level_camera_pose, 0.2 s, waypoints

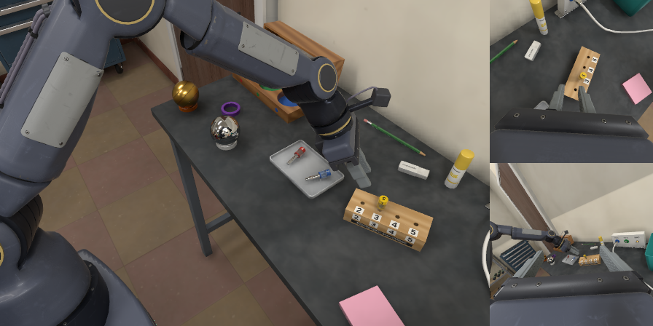R 186 302 61, 15 7 99, 91 37 -17, 110. L 193 533 451, 50 85 -18, -23 -6 -97, 27. Camera 632, -4 73 68, 100 6 0
R547575265515507599591537483110 L548633363550585482477494403027

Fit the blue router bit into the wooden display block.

L544635370527596490493492401027
